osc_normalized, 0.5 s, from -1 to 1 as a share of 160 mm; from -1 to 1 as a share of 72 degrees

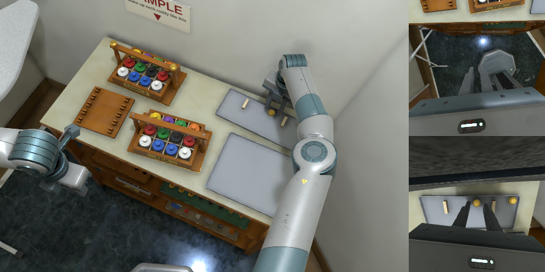R 804 -388 44, 0 0 -100, -55 -84 0, 39. L 393 180 247, 0 0 -100, -23 -97 0, 17. Base. Camera 175 -137 1087, 43 0 -90, 7 -100 3

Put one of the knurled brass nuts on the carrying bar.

[0.000, 0.000, -0.095, 0.000, 0.000, 0.000, 0.39, 0.000, 0.000, 0.000, 0.000, 0.000, 0.000, 0.73, 0.000, 0.000, 0.000]
